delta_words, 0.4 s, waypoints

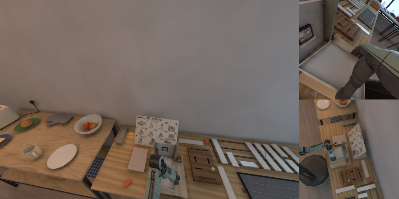R 106 847 304, -23 97 10, 96 24 -11, 115, tips 20 -28 140, 27 137 143, 5 137 143, -16 136 141. Base. Head -30 33. Camera 957, 0 55 84, 100 0 0

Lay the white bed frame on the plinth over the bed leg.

R right 4 down 9 away 15 cw 1t496506501i500484505m500497500r500492503 B500500500
